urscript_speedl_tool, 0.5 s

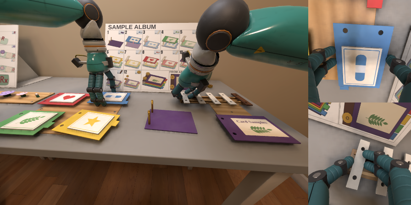R 115 167 347, 3 80 60, 95 -21 22, 15, tips 0 -19 146, 12 13 146, -12 14 146. L -174 170 346, 0 100 -2, 8 2 100, 87, tips 0 55 146, 12 -49 147, -12 -49 146. Base. Head -3 30. Camera 190, 0 50 87, 100 0 0

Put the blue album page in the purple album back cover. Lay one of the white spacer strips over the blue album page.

speedl(in_tool([0.017, 0.010, -0.030, 0.00, 0.00, 0.00]), a=5) # right
rq_move(255) # right
set_thumb([0.000, 0.000, 0.000]) # right
set_index([0.000, 0.000, 0.000]) # right
set_middle([0.000, -0.002, -0.001]) # right
speedl(in_tool([-0.009, -0.005, -0.030, -0.01, 0.00, 0.00]), a=5) # left
rq_move(111) # left
set_thumb([0.000, -0.004, -0.001]) # left
set_index([0.000, 0.000, 0.000]) # left
set_middle([0.000, 0.000, 0.000]) # left
set_base([0.000, 0.000, 0.000])
set_head([0.00, 0.00])
